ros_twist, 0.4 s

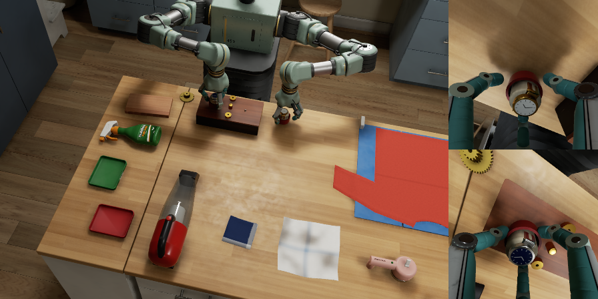R 452 -28 95, -1 1 -100, -1 100 1, 47, tips 0 -32 146, 27 16 146, -27 15 146. L 409 244 33, 0 0 -100, 87 -50 0, 68, tips 0 42 147, 36 -21 146, -36 -21 146. Base. Camera 1658 226 1439, -59 -10 -80, -22 98 3

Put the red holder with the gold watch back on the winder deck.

right_twist: {linear: {x: 0.002, y: 0.000, z: 0.005}, angular: {x: 0.00, y: 0.00, z: 0.00}}
right_gripper: {position: 0.053}
right_thumb: {thumb_x: 0.000, thumb_y: -0.076, thumb_z: 0.030}
right_index: {index_x: 0.090, index_y: 0.056, index_z: 0.052}
right_middle: {middle_x: -0.092, middle_y: 0.049, middle_z: 0.050}
left_twist: {linear: {x: -0.002, y: 0.000, z: 0.001}, angular: {x: 0.00, y: 0.00, z: 0.02}}
left_gripper: {position: 0.053}
left_thumb: {thumb_x: 0.000, thumb_y: -0.022, thumb_z: 0.000}
left_index: {index_x: -0.016, index_y: 0.009, index_z: 0.000}
left_middle: {middle_x: 0.014, middle_y: 0.011, middle_z: 0.000}
cmd_vel: {linear: {x: 0.000, y: 0.000}, angular: {z: 0.000}}
